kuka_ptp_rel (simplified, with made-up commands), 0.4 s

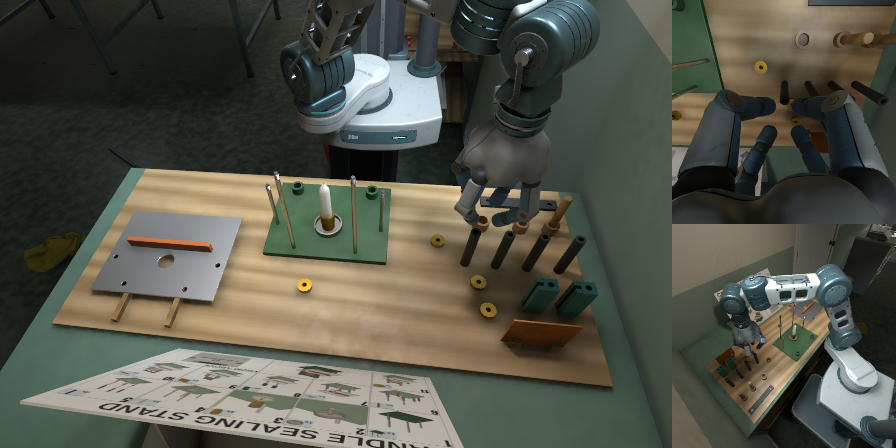R joints 29 -72 23 78 0 79 1, 515 207 1025, -1 -1 -100, 75 66 -1, 34, tips 0 -27 157, 26 0 157, 0 26 157, -26 0 157. Torso joints 573. Base. Camera 927 31 1500, -61 -9 -78, -7 100 -6

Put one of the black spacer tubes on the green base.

PTP_REL {A1 0.34, A2 -0.56, A3 1.24, A4 1.79, A5 0.11, A6 -2.89, A7 0.22}
GRIP(33.9)
